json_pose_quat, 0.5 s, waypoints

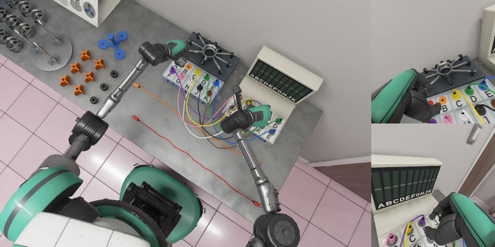R 641 -145 972, 37 11 -92, 58 -81 13, 9, tips 15 30 125, 15 64 125, 6 43 74, -10 40 66, -21 39 60. L 659 195 972, 5 -27 -96, -99 -11 -2, 9, tips 15 -30 124, 15 -64 126, 6 -44 74, -10 -40 66, -22 -39 60. Base. Camera 275 -58 1877, 18 12 -98, 54 -84 0
{"right": {"position": [0.641, -0.145, 0.972], "rotation": [0.005, 0.929, 0.311, 0.199], "gripper": 0.009, "thumb": [0.015, 0.030, 0.125], "index": [0.015, 0.064, 0.125], "middle": [0.006, 0.043, 0.074], "ring": [-0.010, 0.040, 0.066], "little": [-0.021, 0.039, 0.060]}, "left": {"position": [0.659, 0.195, 0.972], "rotation": [0.083, 0.738, -0.661, 0.108], "gripper": 0.009, "thumb": [0.015, -0.030, 0.124], "index": [0.015, -0.064, 0.126], "middle": [0.006, -0.044, 0.074], "ring": [-0.010, -0.040, 0.066], "little": [-0.022, -0.039, 0.060]}, "base": [0.000, 0.000, 0.000]}

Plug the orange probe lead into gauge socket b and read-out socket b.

{"right": {"position": [0.574, -0.196, 1.001], "rotation": [0.120, 0.876, 0.465, 0.044], "thumb": [0.014, 0.029, 0.125], "index": [0.015, 0.063, 0.126]}, "left": {"position": [0.595, 0.262, 1.000], "rotation": [-0.043, 0.738, -0.673, -0.030], "index": [0.016, -0.063, 0.125], "ring": [-0.010, -0.041, 0.066], "little": [-0.021, -0.039, 0.060]}}
